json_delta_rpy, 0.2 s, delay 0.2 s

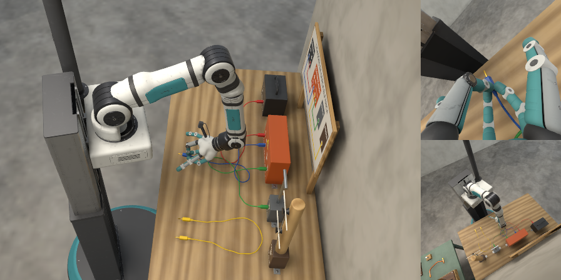R 330 75 76, -69 31 -66, 60 -27 -75, 4, tips 0 -4 137, 90 -29 145, 12 5 142, -12 6 141, -99 -32 140. Base. Camera 85 -1006 1600, 18 59 -79, 97 -24 5

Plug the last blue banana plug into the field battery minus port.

{"arm": {"position": {"x": 3.4, "y": 4.5, "z": 15.4}, "rotation": {"roll": -2.5, "pitch": -1.6, "yaw": -4.3}, "grip": 0.00}}
